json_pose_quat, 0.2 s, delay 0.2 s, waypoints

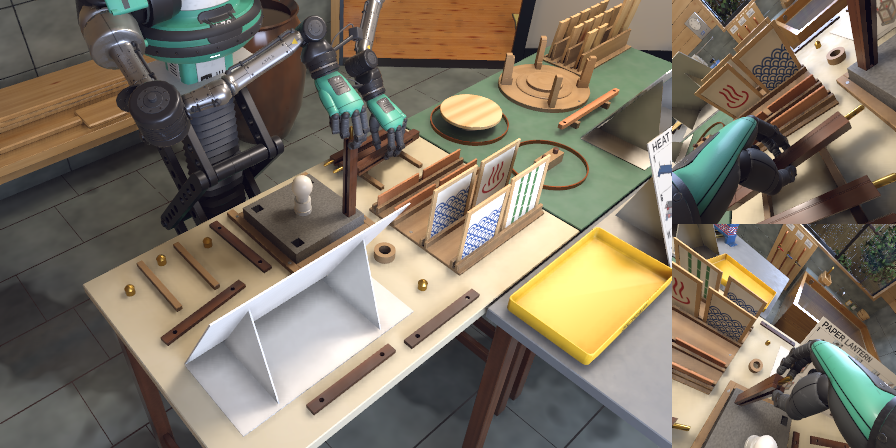R 456 60 252, 1 1 -100, 100 -7 1, 22, tips 15 33 124, 23 70 125, 3 70 123, -10 40 67, -21 39 59. L 364 266 69, 3 -3 -100, -100 -3 -3, 16, tips 16 -33 124, 23 -65 125, 4 -64 124, -10 -40 66, -22 -39 59. Base. Camera 1241 -667 980, -55 49 -67, 66 75 1
{"right": {"position": [0.456, 0.060, 0.252], "rotation": [0.003, -0.731, -0.683, -0.007], "gripper": 0.022, "thumb": [0.015, 0.033, 0.124], "index": [0.023, 0.070, 0.125], "middle": [0.003, 0.070, 0.123], "ring": [-0.010, 0.040, 0.067], "little": [-0.021, 0.039, 0.059]}, "left": {"position": [0.364, 0.266, 0.069], "rotation": [0.000, 0.717, -0.697, 0.019], "gripper": 0.016, "thumb": [0.016, -0.033, 0.124], "index": [0.023, -0.065, 0.125], "middle": [0.004, -0.064, 0.124], "ring": [-0.010, -0.040, 0.066], "little": [-0.022, -0.039, 0.059]}, "base": [0.000, 0.000, 0.000]}

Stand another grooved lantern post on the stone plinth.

{"right": {"position": [0.455, 0.075, 0.302], "gripper": 0.037, "thumb": [0.015, 0.020, 0.125], "index": [0.023, 0.074, 0.125], "middle": [0.006, 0.073, 0.125]}, "left": {"position": [0.388, 0.233, 0.099], "rotation": [-0.020, 0.794, -0.577, 0.191], "gripper": 0.002, "thumb": [0.017, -0.047, 0.119], "index": [0.022, -0.058, 0.123], "middle": [0.004, -0.057, 0.121], "little": [-0.021, -0.039, 0.059]}}
